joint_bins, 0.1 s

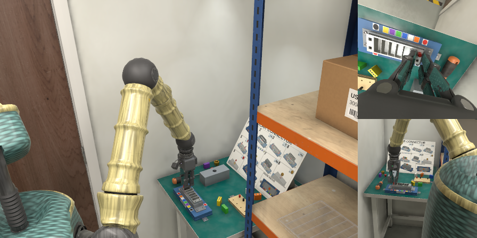R joints 144 11 -24 111 11 -32 36, 640 -488 82, 0 0 -100, 94 34 0, 18. Torso joints 562. Camera -611 -378 1009, 90 -6 -43, -10 -99 -6

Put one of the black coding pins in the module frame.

132 127 125 127 127 123 127 40 128
